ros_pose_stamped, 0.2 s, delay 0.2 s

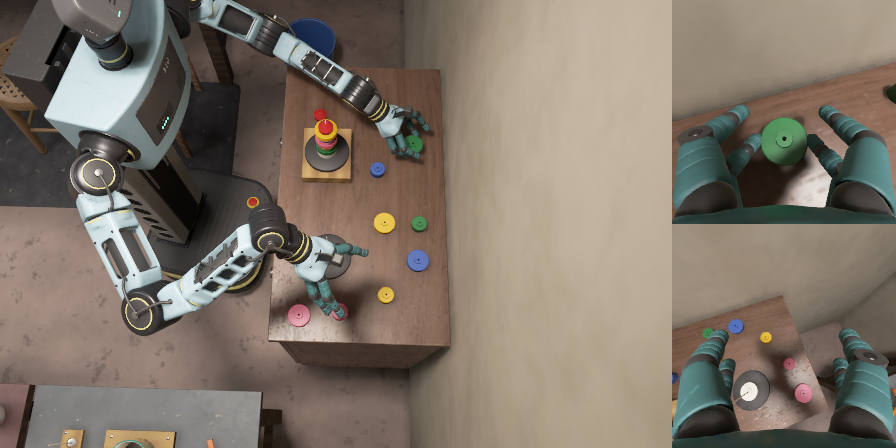R 601 -306 286, 64 -9 -76, -13 -99 0, 112, tips 19 -66 131, 19 66 131, -19 66 131, -19 -66 131. L 686 163 52, 77 -9 -64, -12 -99 1, 72, tips 19 44 131, 19 -44 131, -19 -33 132, -19 33 132. Base. Camera 650 -550 1332, -9 32 -94, 97 24 -1
right_pose: {position: {x: 0.6007, y: -0.3061, z: 0.2862}, orientation: {x: 0.936, y: -0.062, z: 0.346, w: 0.025}}
right_gripper: {position: 0.1117}
right_thumb: {thumb_x: 0.0186, thumb_y: -0.0660, thumb_z: 0.1311}
right_index: {index_x: 0.0186, index_y: 0.0659, index_z: 0.1312}
right_middle: {middle_x: -0.0186, middle_y: 0.0658, middle_z: 0.1312}
right_ring: {ring_x: -0.0186, ring_y: -0.0659, ring_z: 0.1311}
left_pose: {position: {x: 0.6864, y: 0.1630, z: 0.0520}, orientation: {x: 0.903, y: -0.051, z: 0.425, w: 0.027}}
left_gripper: {position: 0.0718}
left_thumb: {thumb_x: 0.0186, thumb_y: 0.0439, thumb_z: 0.1313}
left_index: {index_x: 0.0186, index_y: -0.0441, index_z: 0.1310}
left_middle: {middle_x: -0.0186, middle_y: -0.0326, middle_z: 0.1319}
left_ring: {ring_x: -0.0186, ring_y: 0.0333, ring_z: 0.1318}
base: {forward: 0.0000, left: 0.0000, turn_left: 0.000}

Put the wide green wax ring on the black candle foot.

right_pose: {position: {x: 0.6003, y: -0.3062, z: 0.2864}, orientation: {x: 0.936, y: -0.062, z: 0.346, w: 0.025}}
right_thumb: {thumb_x: 0.0186, thumb_y: -0.0658, thumb_z: 0.1312}
right_index: {index_x: 0.0186, index_y: 0.0657, index_z: 0.1312}
right_middle: {middle_x: -0.0186, middle_y: 0.0657, middle_z: 0.1312}
right_ring: {ring_x: -0.0186, ring_y: -0.0657, ring_z: 0.1312}
left_pose: {position: {x: 0.6738, y: 0.1377, z: 0.1588}, orientation: {x: 0.902, y: -0.065, z: 0.425, w: 0.033}}
left_gripper: {position: 0.0719}
left_thumb: {thumb_x: 0.0186, thumb_y: 0.0445, thumb_z: 0.1305}
left_index: {index_x: 0.0186, index_y: -0.0444, index_z: 0.1307}
left_middle: {middle_x: -0.0186, middle_y: -0.0215, middle_z: 0.1304}
left_ring: {ring_x: -0.0186, ring_y: 0.0226, ring_z: 0.1304}
base: {forward: -0.0001, left: 0.0002, turn_left: 0.000}
